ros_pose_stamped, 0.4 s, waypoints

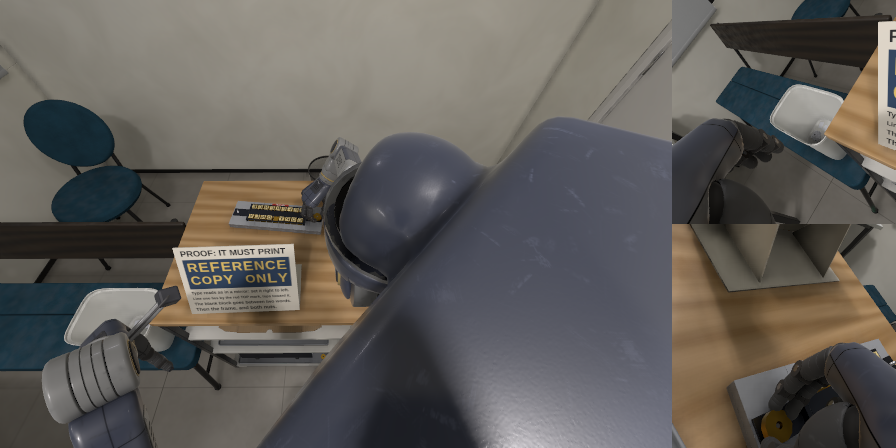R 386 -538 39, 0 0 -100, 47 88 0, 21, tips 15 29 124, 23 64 125, 6 66 124, -10 40 64, -21 40 57. L 429 3 230, 0 0 -100, -100 0 0, 96, tips 15 12 123, 21 -106 124, 4 -106 125, -13 -107 122, -28 -104 102. Base. Head -62 54. Camera 67 -68 772, 27 -52 -81, -88 -47 0
right_pose: {position: {x: 0.3860, y: -0.5376, z: 0.0389}, orientation: {x: -0.243, y: -0.970, z: 0.000, w: 0.002}}
right_gripper: {position: 0.0207}
right_thumb: {thumb_x: 0.0153, thumb_y: 0.0293, thumb_z: 0.1238}
right_index: {index_x: 0.0235, index_y: 0.0643, index_z: 0.1247}
right_middle: {middle_x: 0.0064, middle_y: 0.0657, middle_z: 0.1243}
right_ring: {ring_x: -0.0100, ring_y: 0.0401, ring_z: 0.0637}
right_little: {little_x: -0.0214, little_y: 0.0395, little_z: 0.0573}
left_pose: {position: {x: 0.4290, y: 0.0033, z: 0.2296}, orientation: {x: 0.707, y: -0.707, z: -0.002, w: 0.000}}
left_gripper: {position: 0.0960}
left_thumb: {thumb_x: 0.0150, thumb_y: 0.0120, thumb_z: 0.1231}
left_index: {index_x: 0.0211, index_y: -0.1057, index_z: 0.1242}
left_middle: {middle_x: 0.0040, middle_y: -0.1062, middle_z: 0.1253}
left_ring: {ring_x: -0.0126, ring_y: -0.1069, ring_z: 0.1215}
left_little: {little_x: -0.0282, little_y: -0.1044, little_z: 0.1022}
base: {forward: 0.0000, left: 0.0000, turn_left: 0.000}
head: {pan: -1.083, tilt: 0.943}

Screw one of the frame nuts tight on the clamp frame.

right_pose: {position: {x: 0.3862, y: -0.5370, z: 0.0397}, orientation: {x: -0.546, y: -0.838, z: 0.002, w: 0.000}}
right_gripper: {position: 0.0051}
right_thumb: {thumb_x: 0.0152, thumb_y: 0.0354, thumb_z: 0.1228}
right_index: {index_x: 0.0228, index_y: 0.0612, index_z: 0.1248}
right_middle: {middle_x: 0.0064, middle_y: 0.0626, middle_z: 0.1243}
right_ring: {ring_x: -0.0100, ring_y: 0.0400, ring_z: 0.0591}
right_little: {little_x: -0.0209, little_y: 0.0398, little_z: 0.0538}
left_pose: {position: {x: 0.4289, y: 0.0035, z: 0.2298}, orientation: {x: 0.707, y: -0.707, z: -0.002, w: 0.001}}
base: {forward: 0.0002, left: 0.0000, turn_left: 0.000}
head: {pan: -1.081, tilt: 0.942}
